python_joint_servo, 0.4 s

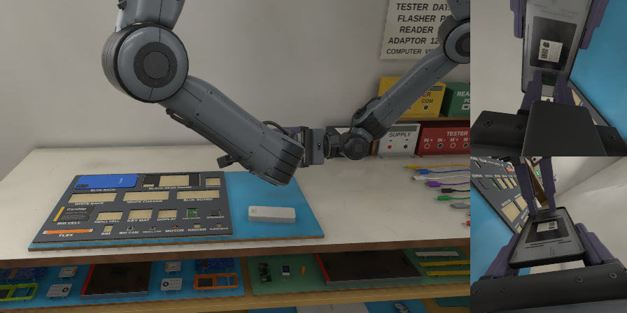R joints -6 25 -44 62 -32 51 98, 254 -45 126, 37 93 0, 32 -12 94, 77. L joints -7 22 -87 79 62 0 -63, 246 26 133, 87 -35 -34, -31 14 -94, 22. Torso joints 692. Base. Camera -499 472 499, 81 -42 -40, -46 -89 1
right.servo_j([-0.109, 0.437, -0.773, 1.080, -0.558, 0.884, 1.711])
right.gripper.move(0.077)
left.servo_j([-0.115, 0.392, -1.524, 1.387, 1.085, 0.001, -1.100])
left.gripper.move(0.022)
torso.move(0.692)
base.move(0.000, 0.000, 0.000)

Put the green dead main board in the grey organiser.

right.servo_j([-0.115, 0.441, -0.764, 1.076, -0.574, 0.893, 1.735])
right.gripper.move(0.063)
left.servo_j([-0.094, 0.524, -1.504, 1.584, 0.986, -0.195, -1.132])
left.gripper.move(0.017)
